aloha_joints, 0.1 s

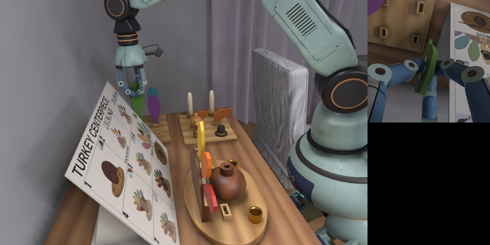R joints 21 25 74 5 72 -97, 513 -188 207, 0 1 -100, 25 97 1, 3, tips 0 -13 146, 6 5 144, -6 5 144. Torso joints 202. Base. Camera 427 559 481, -7 -88 -47, -99 11 -6
[0.364, 0.433, 1.294, 0.080, 1.251, -1.699, 0.02, 0.000, -0.013, 0.146, 0.006, 0.005, 0.144, -0.006, 0.005, 0.144, 0.202, 0.000, 0.000, 0.000]

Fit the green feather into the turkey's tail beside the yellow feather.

[0.349, 0.358, 1.349, 0.100, 1.286, -1.523, 0.00, 0.000, 0.000, 0.139, -0.001, -0.005, 0.138, 0.001, -0.004, 0.138, 0.202, 0.000, 0.000, 0.000]
